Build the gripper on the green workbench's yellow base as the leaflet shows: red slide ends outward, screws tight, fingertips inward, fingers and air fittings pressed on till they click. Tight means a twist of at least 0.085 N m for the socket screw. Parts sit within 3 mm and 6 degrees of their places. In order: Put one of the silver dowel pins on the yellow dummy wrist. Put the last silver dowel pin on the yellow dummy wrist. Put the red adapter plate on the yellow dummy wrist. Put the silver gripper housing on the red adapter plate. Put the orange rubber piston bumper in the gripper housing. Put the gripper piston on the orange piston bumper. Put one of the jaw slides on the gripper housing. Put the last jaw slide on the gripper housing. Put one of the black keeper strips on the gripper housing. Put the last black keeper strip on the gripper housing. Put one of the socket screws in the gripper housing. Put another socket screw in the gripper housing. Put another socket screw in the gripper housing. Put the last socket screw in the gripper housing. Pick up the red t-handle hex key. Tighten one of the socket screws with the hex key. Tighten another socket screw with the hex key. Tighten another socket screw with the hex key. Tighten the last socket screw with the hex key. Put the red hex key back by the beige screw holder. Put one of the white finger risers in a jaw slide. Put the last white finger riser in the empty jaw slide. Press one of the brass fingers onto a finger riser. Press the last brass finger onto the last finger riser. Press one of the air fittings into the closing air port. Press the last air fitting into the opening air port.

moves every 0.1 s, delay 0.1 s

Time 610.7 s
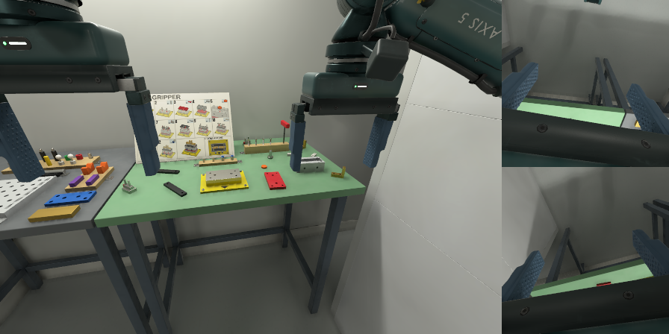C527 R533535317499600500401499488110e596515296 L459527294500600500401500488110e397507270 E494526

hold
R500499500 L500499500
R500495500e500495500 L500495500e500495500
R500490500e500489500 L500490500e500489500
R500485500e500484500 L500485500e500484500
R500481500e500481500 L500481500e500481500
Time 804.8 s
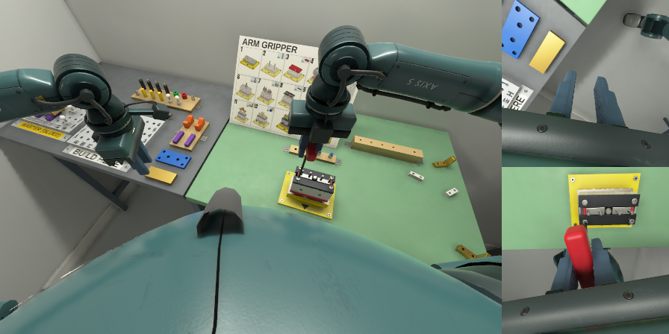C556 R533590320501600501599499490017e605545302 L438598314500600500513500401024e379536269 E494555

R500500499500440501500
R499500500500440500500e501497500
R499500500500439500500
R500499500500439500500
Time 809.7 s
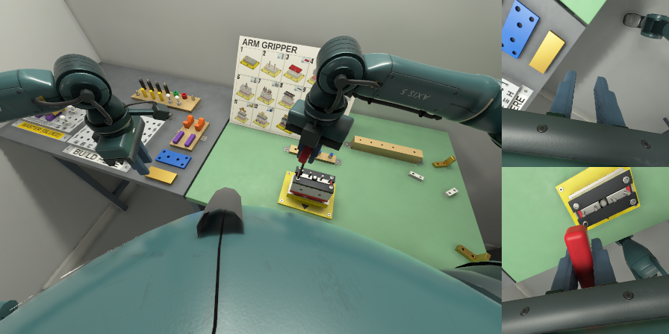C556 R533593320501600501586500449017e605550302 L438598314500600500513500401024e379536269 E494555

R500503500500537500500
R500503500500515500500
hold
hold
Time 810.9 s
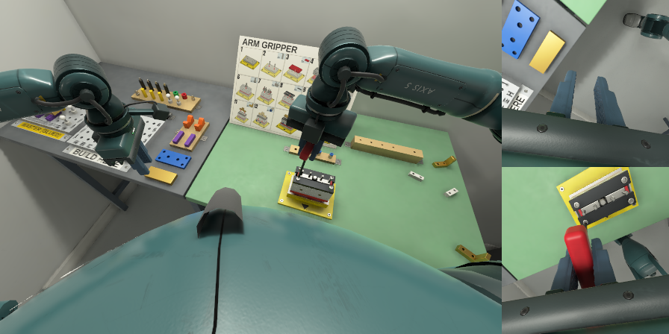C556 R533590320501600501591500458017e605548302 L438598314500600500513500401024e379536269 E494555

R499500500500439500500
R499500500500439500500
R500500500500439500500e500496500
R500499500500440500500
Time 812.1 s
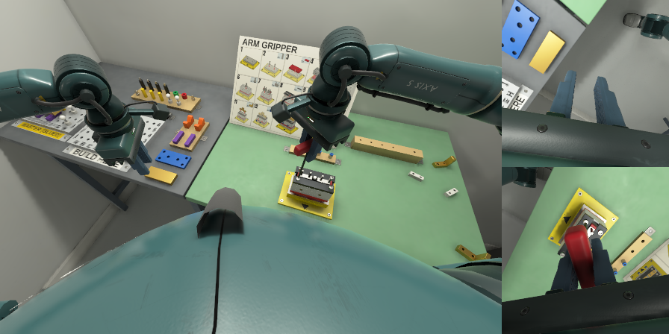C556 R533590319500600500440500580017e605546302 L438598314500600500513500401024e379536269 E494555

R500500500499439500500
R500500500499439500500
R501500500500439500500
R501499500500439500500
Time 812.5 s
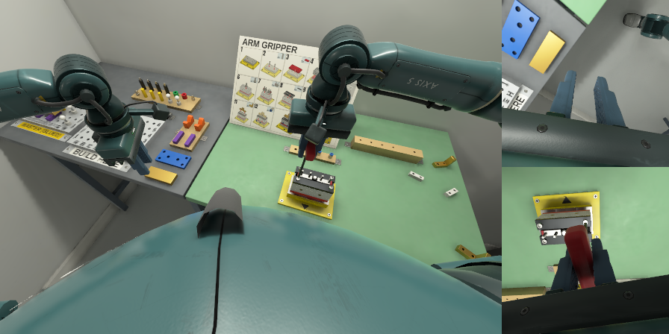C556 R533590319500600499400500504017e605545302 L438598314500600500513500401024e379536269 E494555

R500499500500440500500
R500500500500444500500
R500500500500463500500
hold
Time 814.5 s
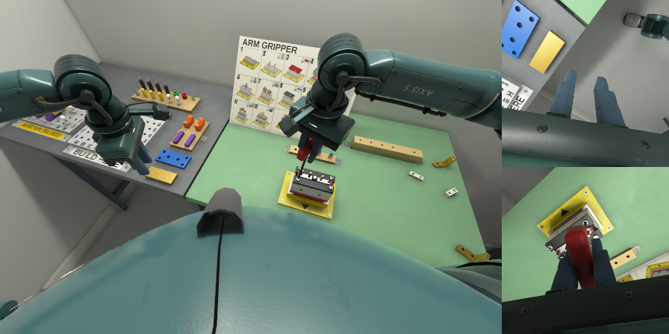C556 R533592320500600501432500573017e605547302 L438598314500600500513500401024e379536269 E494555

R499506500500562501500
R499506500500562501500
R499506500500561501500
R499506500500562501500
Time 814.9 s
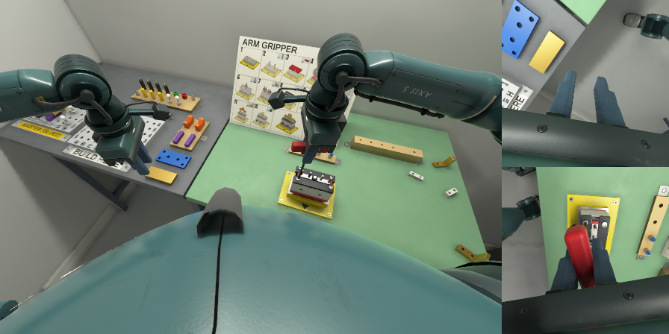C556 R533592320500600501502499600017e605548302 L438598314500600500513500401024e379536269 E494555

R499506501500562501500
R500503500500562501500
R500503500501561500500e502501499
R500503500500562500500
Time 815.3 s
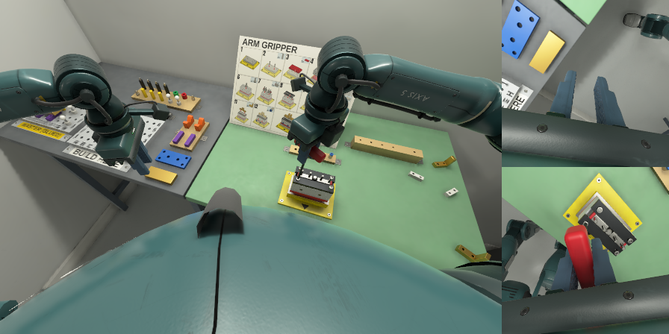C556 R533593320500600501585500553017e605551301 L438598314500600500513500401024e379536269 E494555

R500503501500561501500
R500503500500562501500
R500503500500561500500
R500503500500561500500
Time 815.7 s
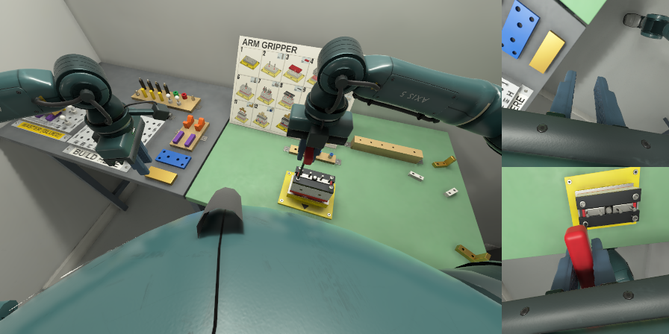C556 R533593320500600501595500468017e605552301 L438598314500600500513500401024e379536269 E494555

R500503500500562500500
R500503500500558500500
R500503500500537500500
hold
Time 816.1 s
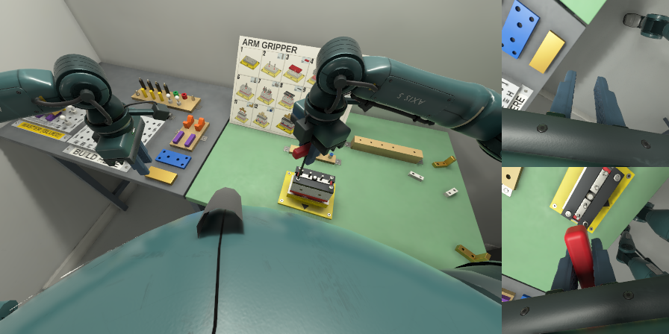C556 R533593320501600501541501409017e604554301 L438598314500600500513500401024e379536269 E494555

hold
hold
R500497500
R500493500500495500500
R500491501500475500500e501491502
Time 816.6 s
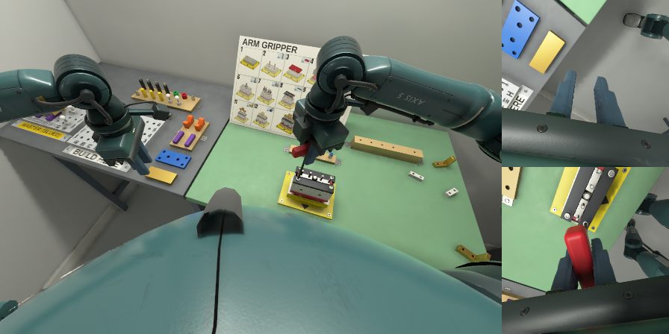C556 R533592319501600501537501407017e604554301 L438598314500600500513500401024e379536269 E494555

R499494500500454500500
R499498500500443500500
R499500500500440500500
R500500501500440500500
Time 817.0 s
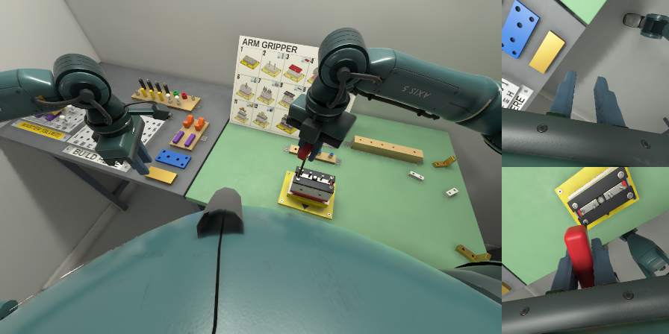C556 R533590320500600501586500449017e604551302 L438598314500600500513500401024e379536269 E494555

R500499500500439500500
R500499500500440500500
R500500500500440500500
R500500500500439500500
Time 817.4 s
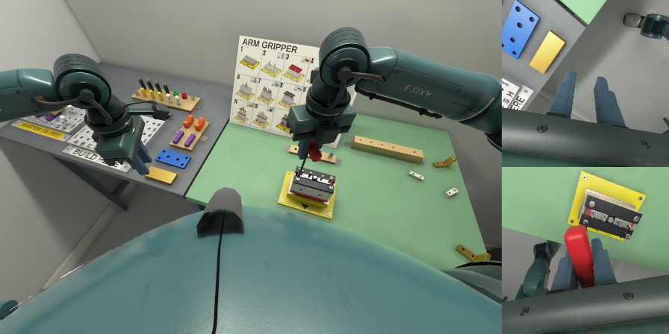C556 R533590320500600501594500533017e604550302 L438598314500600500513500401024e379536269 E494555

R500500500500439500500
R500499499500439500500
R500500499500439500500e501495500
R500500500500439500500
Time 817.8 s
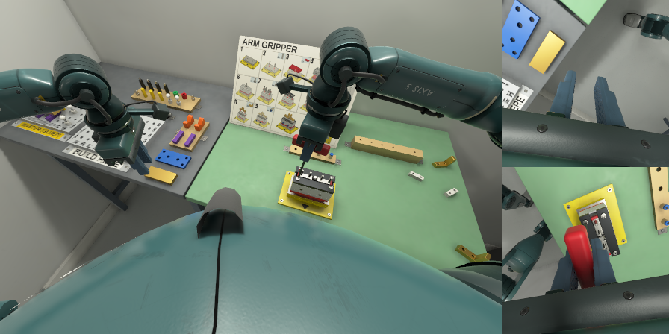C556 R533590319499600501534499594017e605550302 L438598314500600500513500401024e379536269 E494555

R500500500500440500500
R500499500500439500500
R500499499500439500500
R500500500500439500500
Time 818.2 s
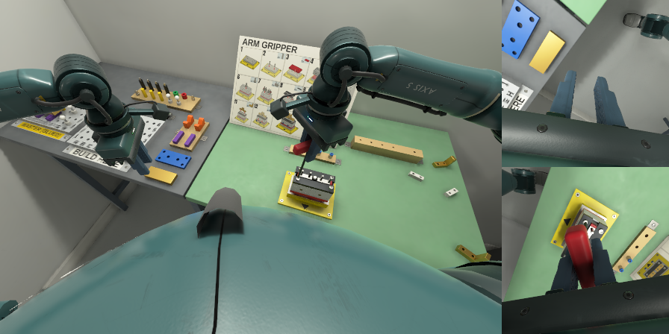C556 R533590319499600501449499586017e605548302 L438598314500600500513500401024e379536269 E494555

R500500500500439500500
R500500500500439500500
R500500500500440500500
R500500500500439500500
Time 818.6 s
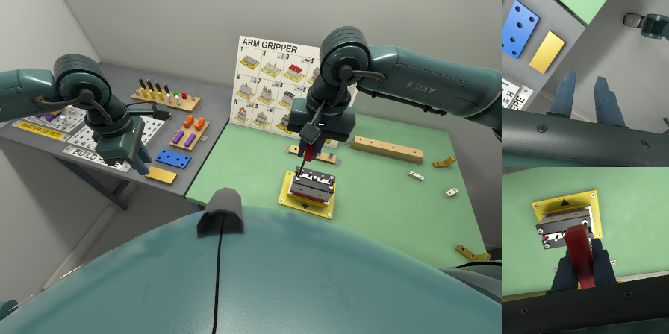C556 R533590319499600500404499526017e605548302 L438598314500600500513500401024e379536269 E494555

R500499500500439500500e500494501
R501499500500439500500
R501499500500443500500
R500500500500464499500
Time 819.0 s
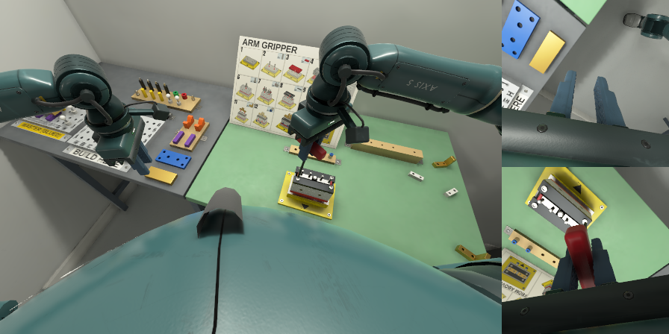C556 R533590319500600500418500442017e605546302 L438598314500600500513500401024e379536269 E494555

R500500500501486499500
hold
hold
R500504500499500501500
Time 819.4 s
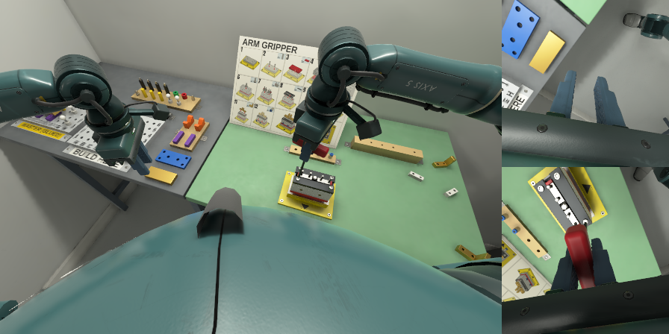C556 R533590319501600501441501419017e605546302 L438598314500600500513500401024e379536269 E494555

R500508500
R500509500
R500508500500504500500
R500505500500524500500
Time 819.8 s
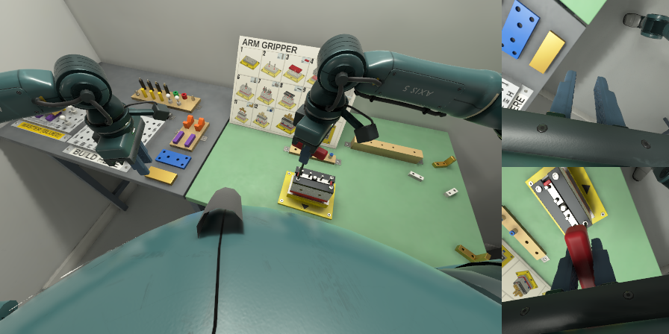C556 R533593319500600500441500419017e605547302 L438598314500600500513500401024e379536269 E494555

R500504500499547500500
R499504500499558500500
R499504500499561500500
R499504499500561500500
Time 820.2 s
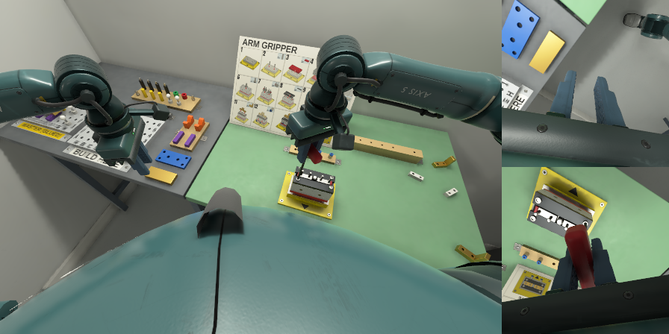C556 R533593320500600500404500472017e605548302 L438598314500600500513500401024e379536269 E494555

R500504499500561500500
R500504500499561501500e501503498
R500504500499561501500e502501498
R499504500499561500500
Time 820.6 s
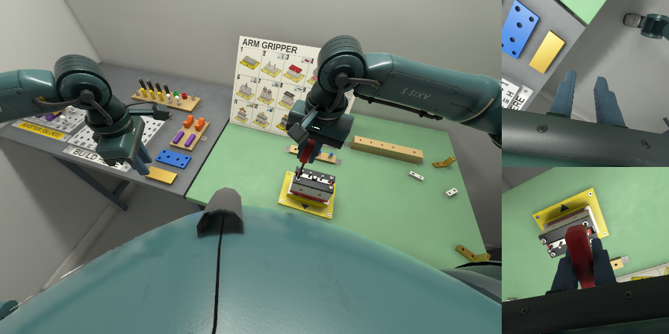C556 R533593320499600500417500555017e605550302 L438598314500600500513500401024e379536269 E494555

R499504500500561500500
R499504500500561501500
R500504500500561501500
R499504500500561501500
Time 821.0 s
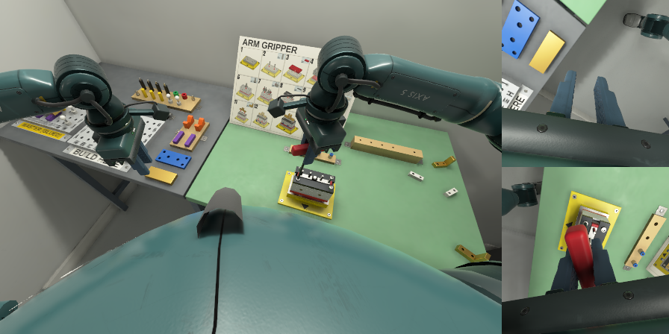C556 R533593320500600500478500598017e605551302 L438598314500600500513500401024e379536269 E494555

R499504500500561501500
R499504500500561500500
R499504500499561501500
R499504500499561501500e501502499
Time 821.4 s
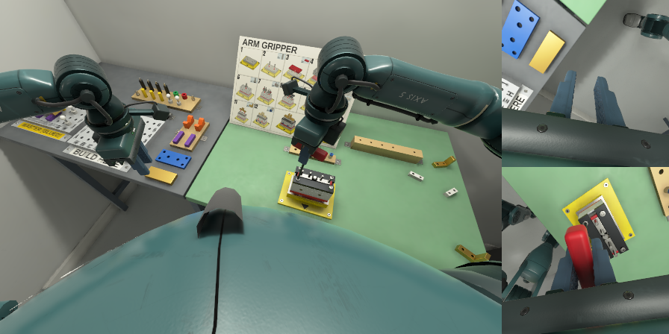C556 R533593320500600501569499573017e604552301 L438598314500600500513500401024e379536269 E494555

R499504500500561501500
R499504500500561500500
R499504500500561500500
R500504500500560501500
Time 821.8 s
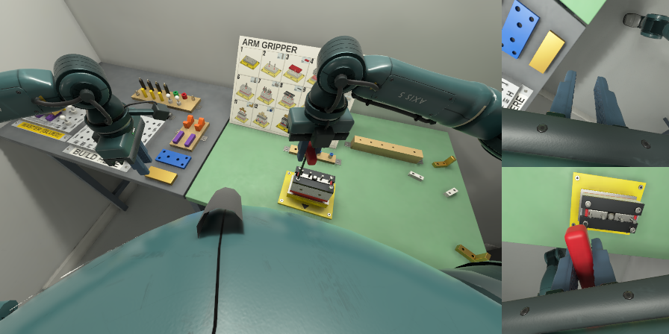C556 R533593320500600501600500493017e604553301 L438598314500600500513500401024e379536269 E494555

R500504500500561501500
R500504500500561500500e502496500
R499504500499558500500e501493501
R500504500500538500500
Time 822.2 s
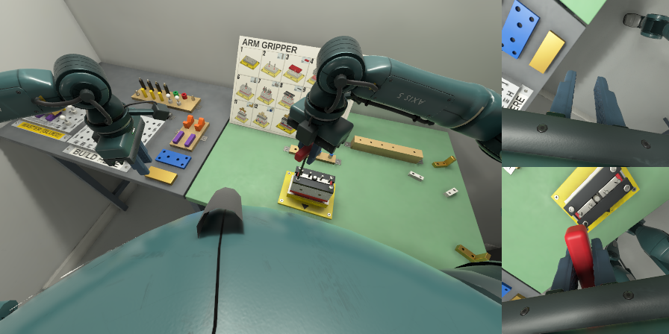C556 R533593320501600501561500420017e604554301 L438598314500600500513500401024e379536269 E494555

hold
hold
hold
R500503500500497500500
R499501500500493500500
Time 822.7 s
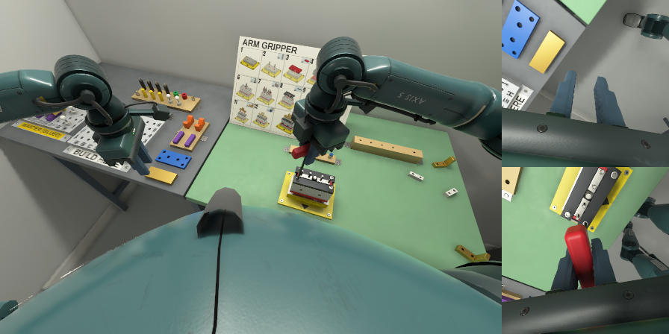C556 R533593320501600501542500409017e604553301 L438598314500600500513500401024e379536269 E494555

R500492500500493500500
R500482500500493500500e502485503
R500482501500478501500e501481503
R500489502500459500500e502486502
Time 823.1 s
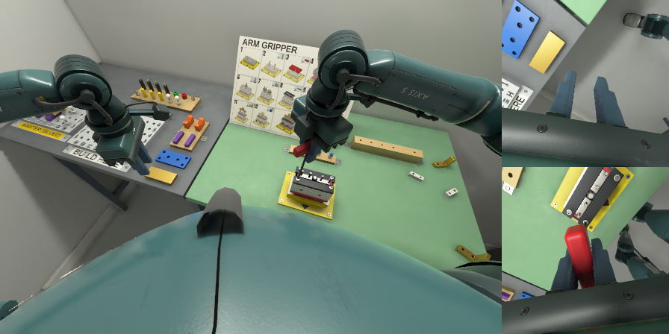C556 R533590319500600501550501413017e604550302 L438598314500600500513500401024e379536269 E494555

R501495503500448500500e502493500
R501496503500444500500
R501497503500443500500
R501498503500442500500
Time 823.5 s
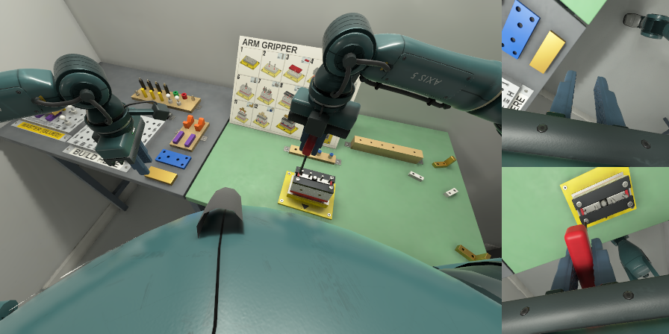C556 R534586320500600501593500464017e605546302 L438598314500600500513500401024e379536269 E494555

R501499504500443501500
R501499504500443501500
R501500503501443500500
R501500503501443500500
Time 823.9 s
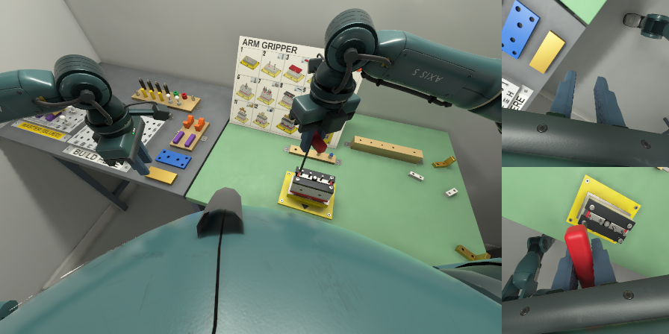C556 R534586322499600500589501545017e605546302 L438598314500600500513500401024e379536269 E494555

R501500504500443500500
R502500504500443500500
R502500504500442500500
R501500504500443501500e501495500
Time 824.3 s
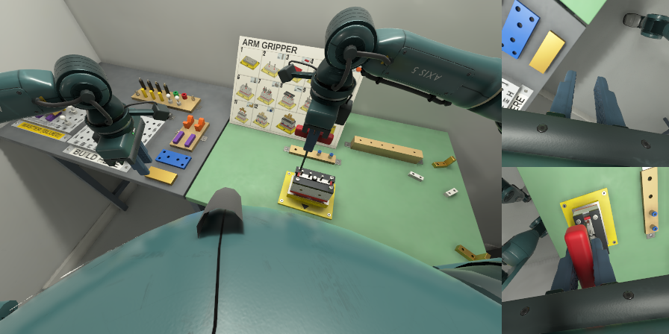C556 R534586323499600500527500596017e605546302 L438598314500600500513500401024e379536269 E494555

R501500504500443500500
R501500504501443500500
R501500503500443500500
R501500503500443500500
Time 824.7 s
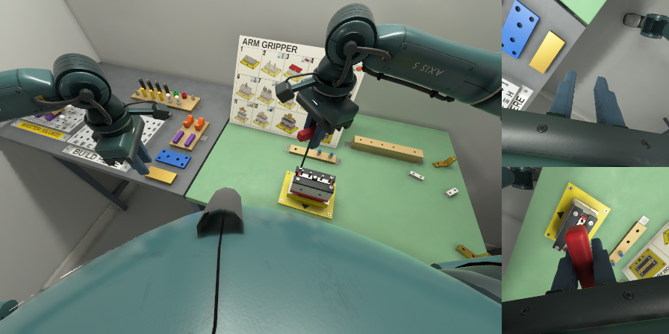C556 R535585325499600500447499585017e605544302 L438598314500600500513500401024e379536269 E494555

R502501503500443500500
R502502504500445500500
R502507504500461500500
R501511504500478500500
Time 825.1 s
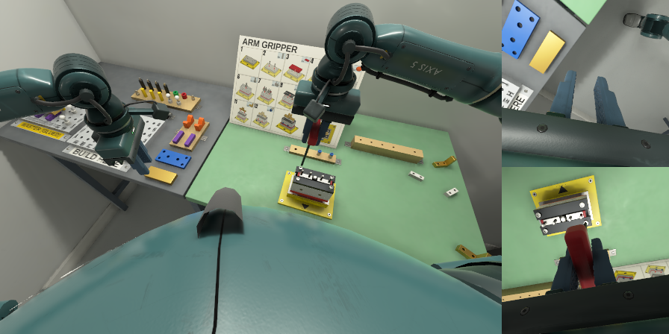C556 R535586326499600500404500529017e605545302 L438598314500600500513500401024e379536269 E494555

R501509503500491500500
hold
hold
hold
